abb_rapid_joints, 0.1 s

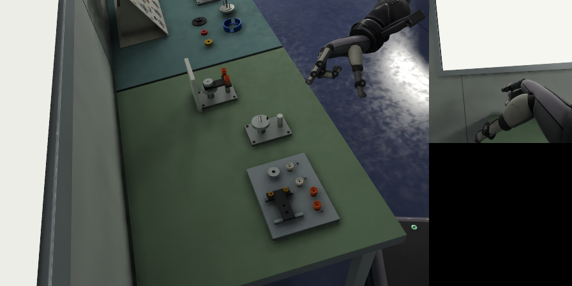R joints 136 49 70 129 41 27 -40, 435 82 342, 15 88 -44, 93 3 37, 61, tips 13 -11 103, 13 89 104, 5 37 62, -9 34 56. Torso joints 670. Base. Camera 516 628 817, 19 -65 -74, -98 -12 -15
MoveAbsJ [136.4,49.4,70.2,129.4,41.4,26.6,-39.9], vmax, fine, tool0;
g_MoveTo 60.7;
Set_thumb [12.7,-10.6,103.2];
Set_index [12.9,88.8,103.9];
Set_middle [4.8,36.5,62.1];
Set_ring [-8.5,33.8,55.6];
Set_torso [670.0];
Set_base [0.0,0.0,0.0];

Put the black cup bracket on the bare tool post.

MoveAbsJ [135.8,36.0,63.4,118.3,55.0,29.1,-57.6], vmax, fine, tool0;
g_MoveTo 61.2;
Set_thumb [12.5,-10.3,103.3];
Set_index [12.8,88.9,104.2];
Set_middle [4.8,36.5,62.0];
Set_ring [-8.5,33.8,55.5];
